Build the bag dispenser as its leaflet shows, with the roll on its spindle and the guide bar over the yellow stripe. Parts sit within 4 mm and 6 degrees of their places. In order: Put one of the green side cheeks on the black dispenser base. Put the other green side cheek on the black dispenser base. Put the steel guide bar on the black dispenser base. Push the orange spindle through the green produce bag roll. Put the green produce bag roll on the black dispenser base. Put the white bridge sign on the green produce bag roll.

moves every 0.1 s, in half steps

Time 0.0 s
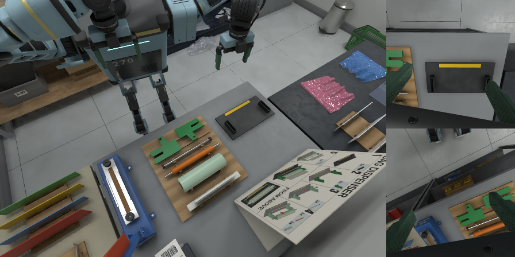C560 R440611380499600500594501535110e372571347 L541628398501600499594500534110e560577473

hold
Re504508494
Re511522486
Re518532481
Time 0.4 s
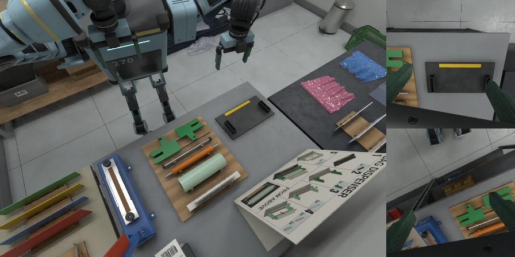C560 R440611380500600500594501534110e373573346 L541628398501600499594500534110e560577473

Re515528485
hold
hold
hold
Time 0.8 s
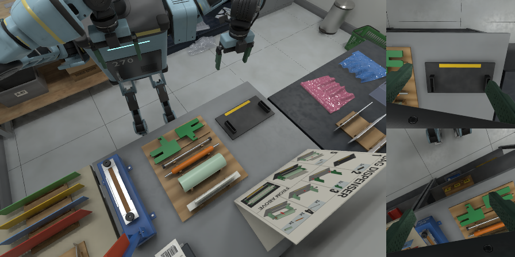C560 R440611380500600500594500535110e375576344 L541628398501600499594500534110e560577473

B504498500
B513491501
B526483501
B537476501
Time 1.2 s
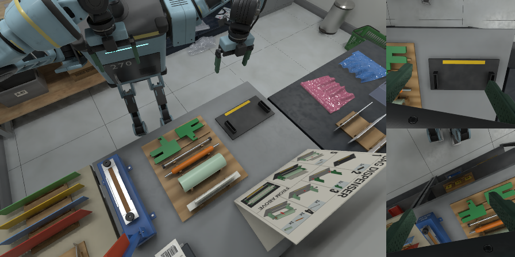C560 R438611372499600499594501535110e374576338 L539628390501600499594500534110e558577467

B545471502
B547469502
B545471502
B539475502
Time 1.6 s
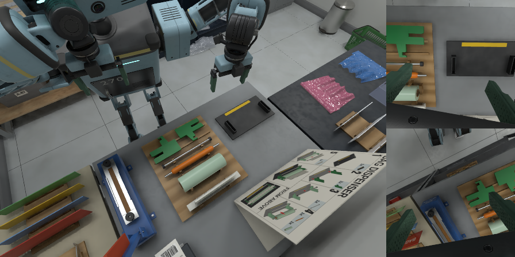C560 R433611348500600500594500535110e369576315 L534628367501600499594499535110e553577445

B529482501
B516489501
hold
hold
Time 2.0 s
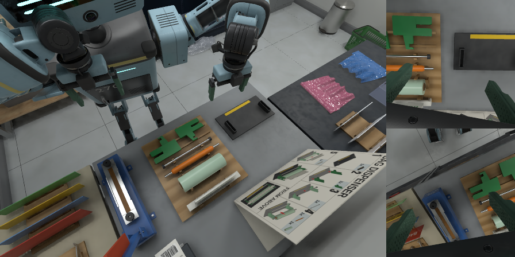C560 R432611341500600500593500535110e367577305 L532628360501600500594499535110e551577435

hold
hold
hold
hold
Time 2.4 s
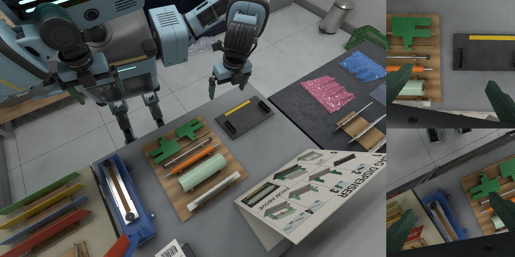C560 R432611341499600500593500536110e367576306 L532628360501600499594500535110e551577436

hold
hold
hold
hold
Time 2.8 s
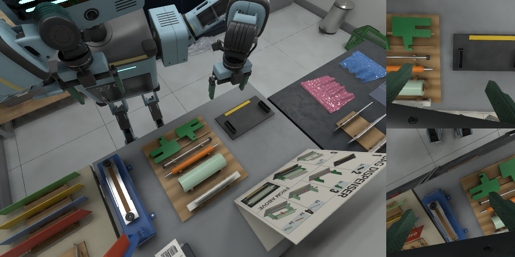C560 R432611342499600500593501536110e367576305 L532628361501600499594500535110e551577436

hold
L501500497497500499500
L505500491495500498500
L507498482489500496500
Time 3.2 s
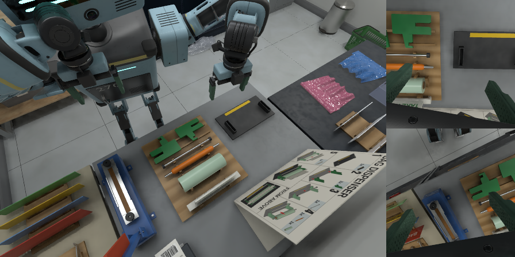C560 R432611342499600500593501535110e367576305 L533628359502600497594500535110e551577436

L508498474487500495500
L510496469482500493500e497498503
L513492461476500491500e496496506
L516488453472502491500e499498507
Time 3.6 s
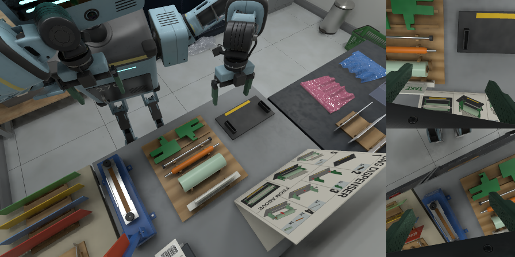C560 R432611342499600500593501536110e367577305 L536627352507598482594499535110e550577436

L518484448468504488500e499500507
L519478444466506487500e499500507
L516470438461506487500e499500507
L515460434458508484500e498500510
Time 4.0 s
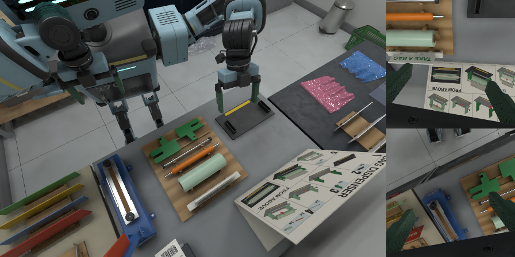C560 R432611342499600500593501536110e367576305 L539621339516589456595499531110e550576438

L512452433455512483500e498502510
L508442433452514482500e499502512
L504432435450518481500e499502512
L497428440449520479500e499502513
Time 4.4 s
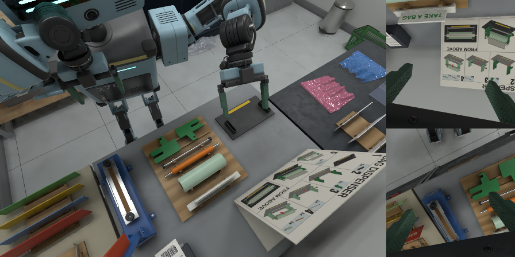C560 R432611342499600500593501536110e367576305 L541608325520565427598494521110e549576439

L492424447447520480500e499504513
L484430459452520482500e499504513
L480440470456522485500e499506513
L475452478462522488500e499506513
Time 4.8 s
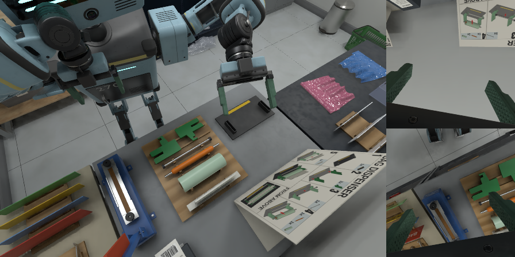C560 R432611342499600500593501536110e367576305 L537594317513534407599486509110e549576442

L470464487467522490500e499508513
L463474495473524492500e501508513
L455484502477528493500e501508513
L449494508482530495500e501508513
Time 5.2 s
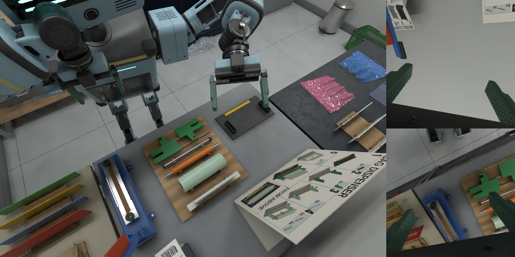C560 R432611342500600500593501536110e367576305 L529589316496516401598480493110e549577445

L445508514489534494500e500508511
L441516520494536492500e499506513
L440528527499536492500e500506511
L440540533503536492500e500508509
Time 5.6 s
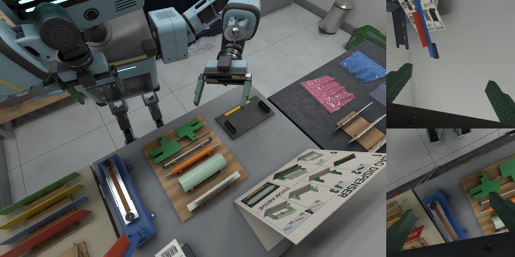C560 R432611342500600500593501536110e367576305 L516594321471514405592475469110e549579447

L443550539509536491500e499506512
L447556543515534489500e498504510
L453562547518532487500e498504510
L462568548520528487500e500504509
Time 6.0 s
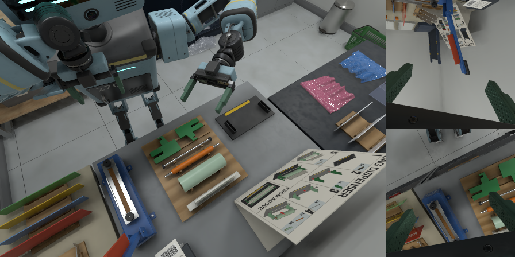C560 R432611342500600500593500536110e367576305 L505607330451527417579473445110e549580450

L470570551524526485500e500504509
L475572553526524484500e500504509
L484572553526520484500e499504507
L492570552526516484500e499504507
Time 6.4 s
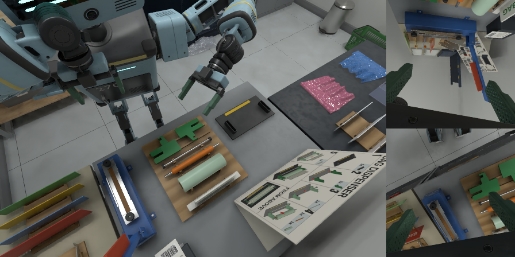C560 R432611342500600500593501536110e367576305 L500622341443547433565476428110e549582452

L498564549526514484500e499504507
L503560547526512484500e498504505
L507556545523510483500e498502505
L509550540521508484500e500502504
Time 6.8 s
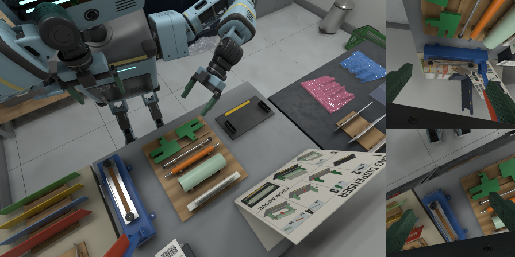C560 R432611342500600500593501536110e367577305 L501635351445564447557483420110e548583454

L512542536520504487500e499502503
L512538532518504487500e501502502
L511530526514502487500e499500503
L512526521511502491500e499500503
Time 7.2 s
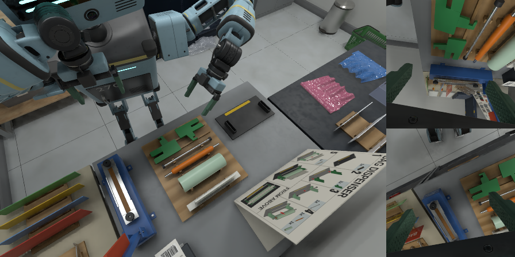C560 R432611342499600500593501536110e367576305 L504643357450575457554488417110e548584454

L510518517508502492500e499500503
L508512512506500495500e501500502
L503508507
L501504502502500499500
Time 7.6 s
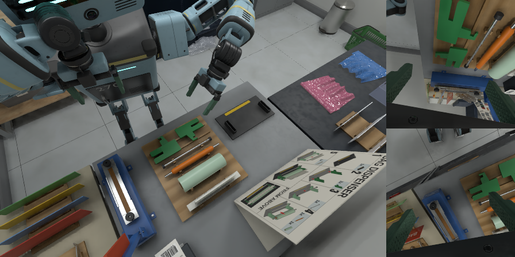C560 R432611342499600500593501536110e367576305 L505645360452578460553490416110e548584455

hold
hold
hold
R487514480504518494460 L500520500500500500462
R472528458510538487460 L498544501
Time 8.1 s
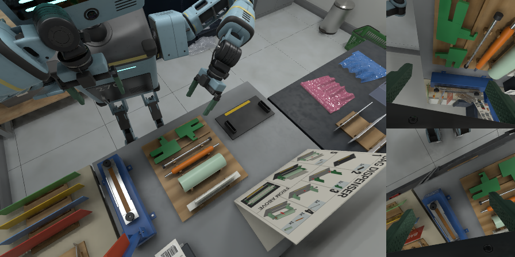C560 R432611341500600500594500534110e365577305 L505645360452578460553489416110e549584454

R456542436517556484460 L497566499
R450548426521566482460 L500578500
R448552422523570483460e376564501 L501582502
R448552422527570486473e377562513 L499578503499500498500
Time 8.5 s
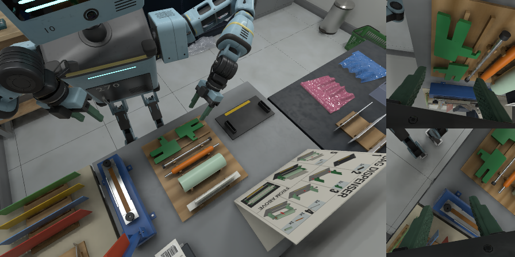C560 R421622325516598511598485484048e341590301 L505662360452578460553490416072e552588449

R446552423529568487500 L501562502
R445550421532568488500 L500542500
R448550422535566491500 L500522500
R450546428536560493500
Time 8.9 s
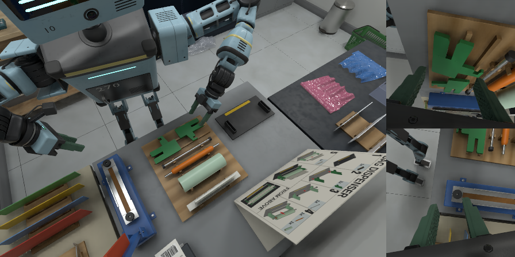C560 R410633309533592522575489435036e319604307 L505672360452578460553489416072e555592445

R458538440531548495500
R470528457523534497500
R485516476511518500500
R497504493503506501500
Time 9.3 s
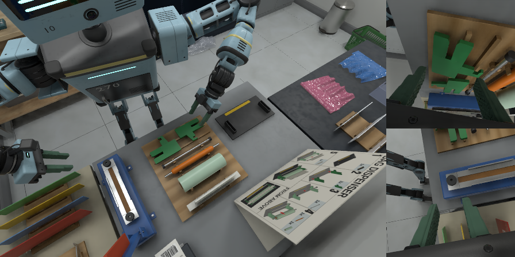C560 R403639299542587528555500417036e311610312 L505672360453578460553489416072e555591445

hold
R501500502500500500500
R500500500 L500504500e502510499
L499520498e508522499
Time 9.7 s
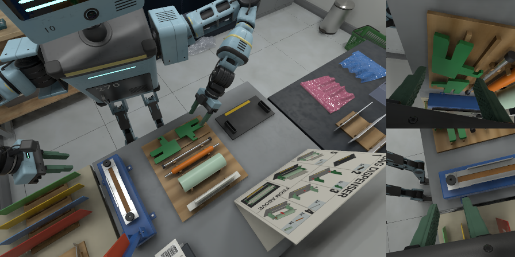C560 R403639299542587527554500416036e311610311 L505673360453578460553489416072e555592445

L497538499501500502500e512534488
L497546499503502501500
L497542499
L498534501
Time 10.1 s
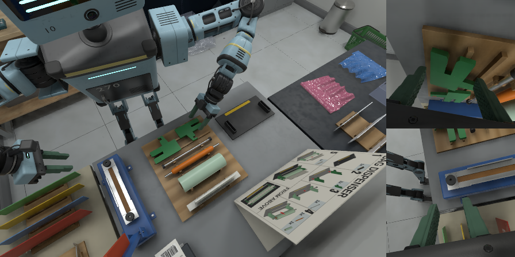C560 R403639299542587527554500416036e311610311 L504681359452579461552490415072e558600442

L500526500
L500516500
hold
hold
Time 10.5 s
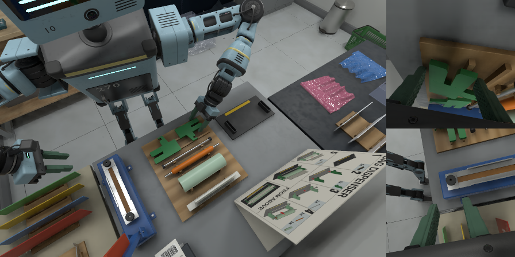C560 R403639299542587527555500416036e311610311 L504685360452579461552490415072e559604442

L500502500500500500460
L500502500500500500460
L502500499499498498460
L502500499499500498490
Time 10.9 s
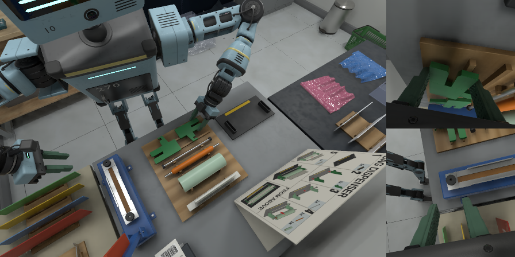C560 R403639299542587527555500416036e311610311 L504685360452579461552490415059e559604442

L500500500500500500490
L500500500500500500490
hold
hold
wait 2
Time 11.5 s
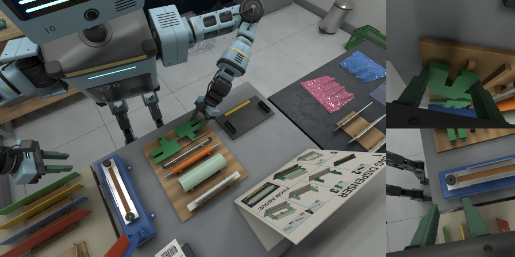C560 R403639299542587527555500416036e311610311 L504685359452579461552490415059e559604442

L500474500
L500446500497504499500
L504424498485520491500
L505420498471540484500
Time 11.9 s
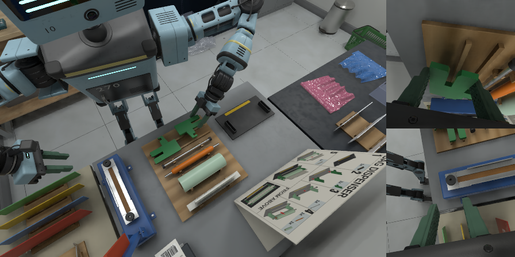C560 R403639299542587527555500416036e311610311 L504677359452579461550488414059e556595444

L508432499462554478500
L513450499456560476500
L515458495456562474500
L517460495453562473500
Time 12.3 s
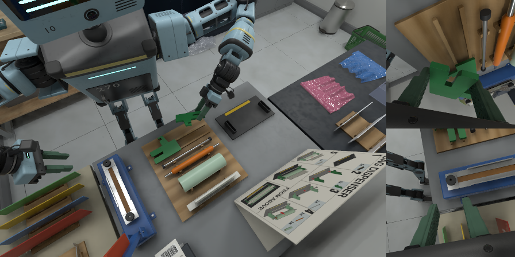C560 R403639299542587527555500416036e311610311 L507662359449575458502453412059e554595452

L522464495452562471500
L525466498452560471500
L529468496452560471500
L532472494452558471500
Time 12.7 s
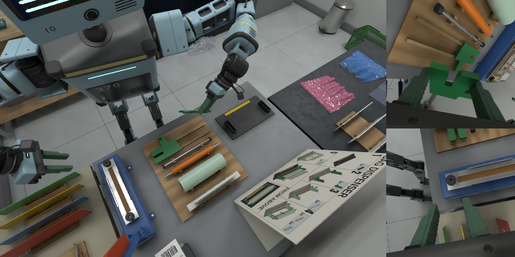C560 R403639299542587527555500416036e311610311 L513655358446572456455432443059e552598457

L534476494449558470500
L537480495449558470500
L538484496451556469500
L540486496449556468500
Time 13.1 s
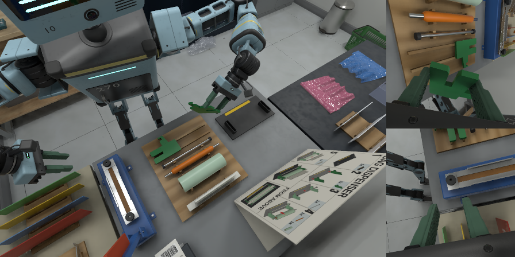C560 R403639299542587527555500416036e311610311 L520650357443569454425434495059e552602459

L541488493449554468500
L541490493449554468500
L541492495449554468500
L543494494446554467500
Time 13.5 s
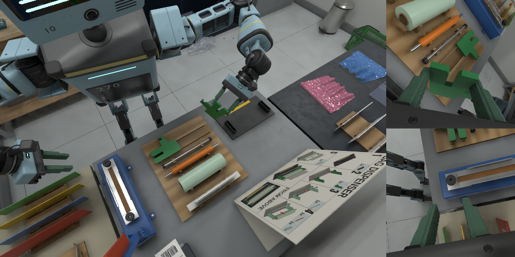C560 R403639299542587527555500416036e311610311 L528648356441566453419458542059e553606459

L554498494447550469500
L560502493452544471500
L554512494469530479500
L540520496487514490500
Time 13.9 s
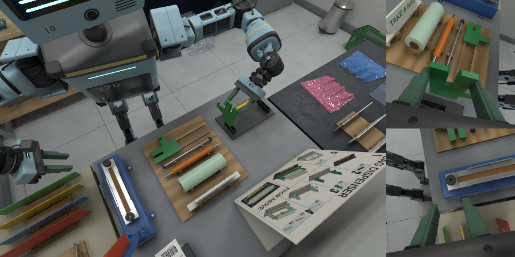C560 R403639299542587527555500416036e311610311 L541649355439562451436498577059e555609456

L521516497
hold
hold
hold
L500502500
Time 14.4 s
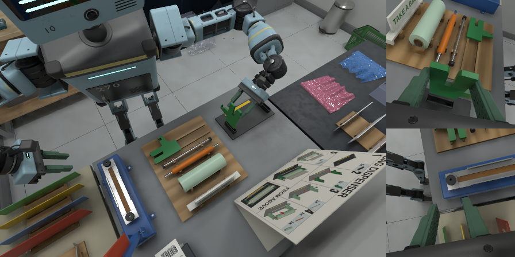C560 R403639299542587527555500416036e311610311 L544651355439562451438500578059e555610455

L503506501
L503510503499502498500
L506510504
L506508504500502500500
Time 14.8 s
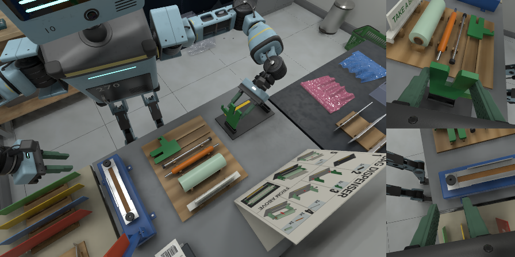C560 R403639299542587527555500416036e311610311 L545652355439562451438501579059e555610455

L506508504
L503510503500502500500
L503510503
L503512501
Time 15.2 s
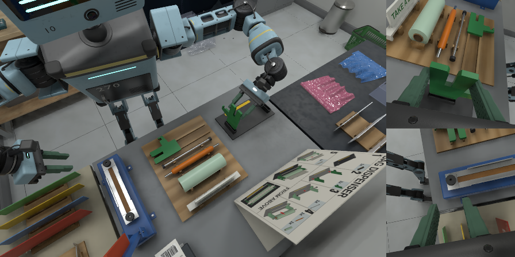C560 R403639299542587527555500416036e311610311 L546654356438562452439500579059e556610455

L503512501
L500512500
L500510500
L500510500
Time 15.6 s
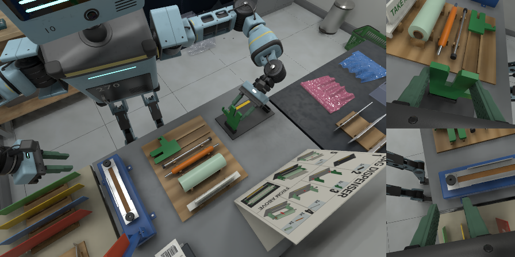C560 R403639299542587527555500416036e311610311 L546657356438562452439500579059e556611455

L500512500
L500512500
L500512500
L500510500
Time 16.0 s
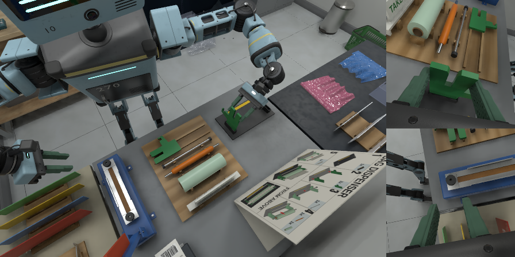C560 R403639299542587527555500416036e311610311 L546660356438562452439500579059e556611454

L500510500
L500510500
L500512500
L500512500
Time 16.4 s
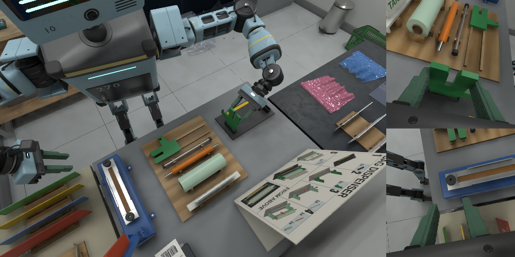C560 R403639299542587527555500416036e311610311 L546662356438562452439501579059e556611454

L500512500
L500508500
hold
L500506500500500500500
hold
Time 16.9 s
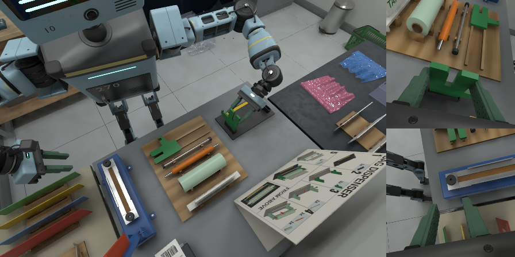C560 R403639299542587527555500416036e311610311 L546663356438562452439501579059e556612454

L502500499
L500500500
hold
hold
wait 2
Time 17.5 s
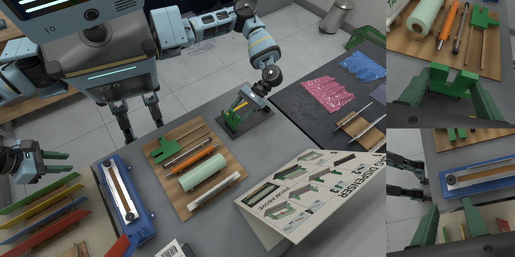C560 R403639299542587527555500416036e311610311 L546663356438562452439501579059e556611454

L500500500500500500513
hold
hold
hold
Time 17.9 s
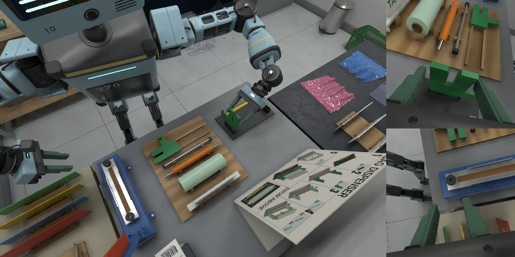C560 R403639299542587527555500416036e311610311 L546663356438562452439501579072e556611454

hold
L500478500
L499448498
L494420496501500497500
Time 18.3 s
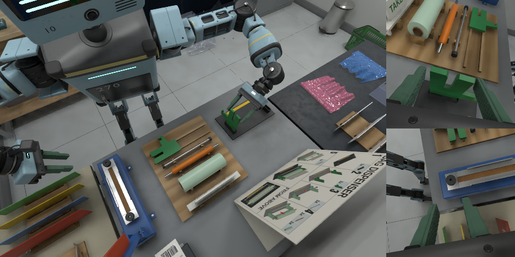C560 R403639299542587527555500416036e311610311 L546658356438562452439501579072e556611455

L484406494503502497500
L460422483508502488500
L432456471513500479500
L418486464516500473500
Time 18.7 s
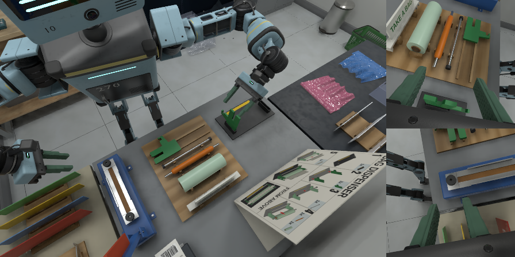C560 R403639299542587527555500416036e311610311 L537642353444570456440502580072e556611453

L421502465520502471500
L425512470521502469500
L427514469521500469500e520552388
L427514469520500467500e511548366
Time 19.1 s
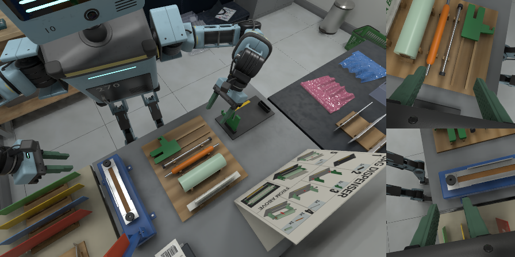C560 R403639299542587527555500416036e311610311 L521644345461587468441503581072e562622433

L429514468520502467500e499536356
L430518470521502469500
L428516471521502469500
L428516471521502469500e462486359
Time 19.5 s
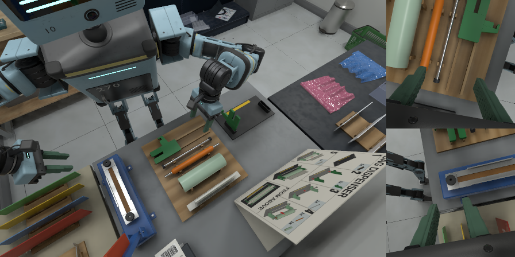C560 R403639299542587527555500416036e311610311 L505647338483597483443504582072e559627401

L428516471521502469500e455454373
L429516473521500469500e446434384
L429518473522502471500e433424390
L431518472522502471500e424426398
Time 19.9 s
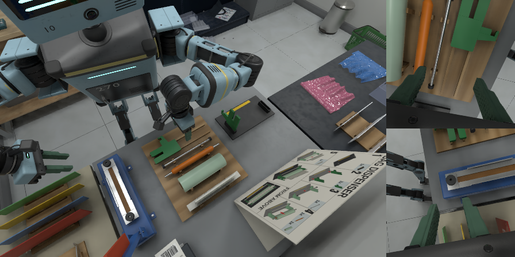C560 R403639299542587527555500416036e311610311 L490651332506600500444503583072e548615375

L431520472522502471500e406424402
L428530471522502471500e395426411
L424540468519500474500e384436420
L430556470513500481500e388458434
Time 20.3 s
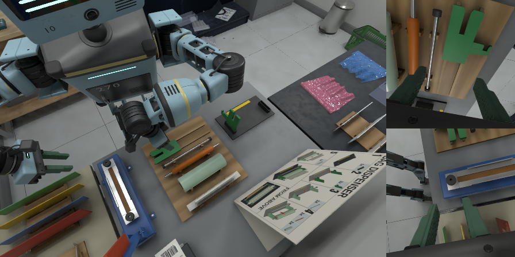C560 R403639299542587527555500416036e311610311 L474658325527595516445501584072e526600355

L440572474508500488500e410494450
L460572483
L481560491500502500500
L495536498
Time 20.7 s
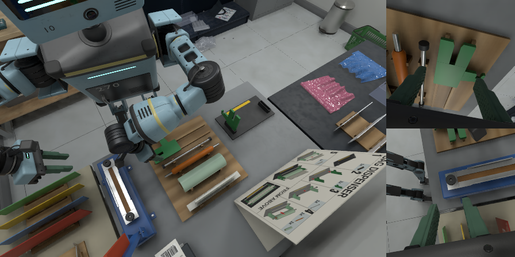C560 R403639299542587527555500416036e311610311 L465672321533592520446501584072e512602347

L500514500
hold
hold
L500520504
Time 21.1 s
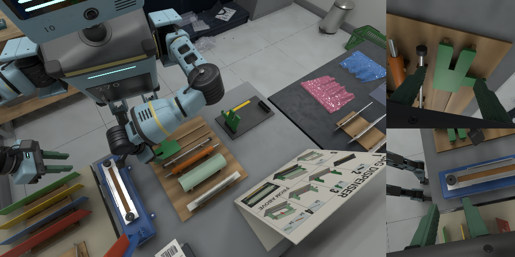C560 R403639299542587527555500416036e311610311 L465674321532593519446501584072e512603347

L501540506501498502500
L502546505
L501542502
L501536502
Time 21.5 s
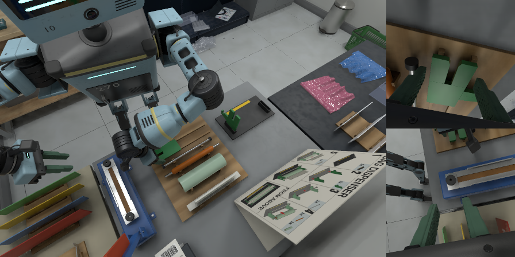C560 R403639299542587527555500416036e311610311 L465684322532593520445500584072e512608346

L500526500
L500514500
L500506500
hold
L500500500501500502460
